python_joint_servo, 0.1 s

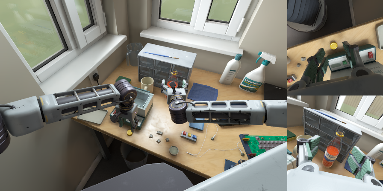R joints 36 68 -73 117 -24 -74 -76, 594 -389 182, 87 -41 -26, -41 -91 5, 92. L joints 76 5 -103 79 -102 74 -149, 508 -107 84, 1 1 -100, 71 70 1, 56. Torso joints 389. Camera 101 -32 734, 63 -24 -74, -36 -93 0
right.servo_j([0.628, 1.180, -1.275, 2.048, -0.415, -1.294, -1.327])
right.gripper.move(0.092)
left.servo_j([1.332, 0.093, -1.789, 1.374, -1.777, 1.300, -2.596])
left.gripper.move(0.056)
torso.move(0.389)

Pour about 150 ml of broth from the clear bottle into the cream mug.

right.servo_j([0.616, 1.054, -1.251, 1.974, -0.397, -1.465, -1.296])
